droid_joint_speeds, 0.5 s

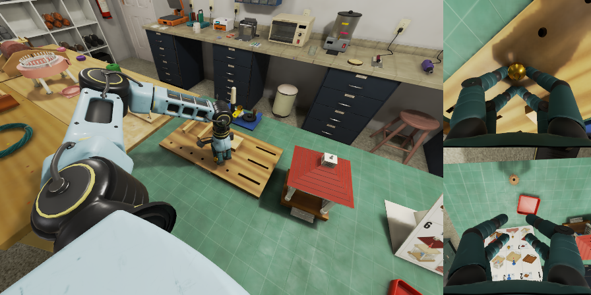R joints 146 79 -121 112 -71 109 114, 379 -368 320, 0 0 -100, -17 99 0, 26, tips 19 -22 131, 19 21 131, -19 22 131, -19 -21 131. L joints 101 71 -125 104 -92 66 97, 434 363 38, 0 0 -100, 44 90 0, 21, tips 19 18 131, 19 -19 130, -19 -6 130, -19 6 131. Torso joints 750. Base. Camera 111 54 589, 49 46 -74, 68 -73 0

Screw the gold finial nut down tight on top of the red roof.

[0.00, 0.00, 0.00, 0.00, 0.00, 0.00, 0.00, 0.77, 0.000, 0.000, 0.000, 0.000, 0.000, 0.000, 0.000, 0.000, 0.000, 0.000, 0.000, 0.000, 0.09, 0.06, 0.05, 0.06, 0.02, 0.13, -0.01, 0.96, 0.000, -0.005, -0.002, 0.000, 0.011, -0.005, 0.000, 0.008, -0.005, 0.000, -0.008, -0.005, 0.000, 0.000, 0.000, 0.000]
